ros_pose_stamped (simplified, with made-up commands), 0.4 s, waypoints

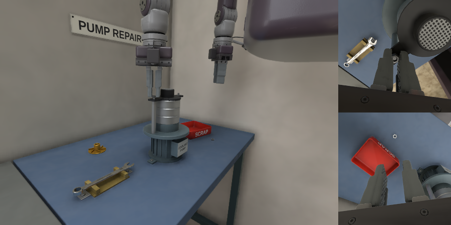R 311 -221 251, 1 0 -100, -64 77 -1, 26. L 386 73 217, 0 0 -100, -79 -61 0, 11. Base. Camera 56 447 276, 58 -79 -23, -80 -60 3
right_pose: {position: {x: 0.3112, y: -0.2210, z: 0.2508}, orientation: {x: -0.339, y: 0.941, z: -0.001, w: 0.007}}
right_gripper: {position: 0.0262}
left_pose: {position: {x: 0.3861, y: 0.0727, z: 0.2171}, orientation: {x: 0.897, y: -0.442, z: 0.000, w: 0.001}}
left_gripper: {position: 0.0115}
base: {forward: 0.0000, left: 0.0000, turn_left: 0.000}

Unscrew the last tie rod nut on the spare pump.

right_pose: {position: {x: 0.3113, y: -0.2209, z: 0.2508}, orientation: {x: -0.339, y: 0.941, z: -0.001, w: 0.007}}
left_pose: {position: {x: 0.3858, y: 0.0732, z: 0.2173}, orientation: {x: 0.707, y: -0.708, z: -0.001, w: 0.001}}
left_gripper: {position: 0.0265}
base: {forward: 0.0001, left: 0.0000, turn_left: 0.000}
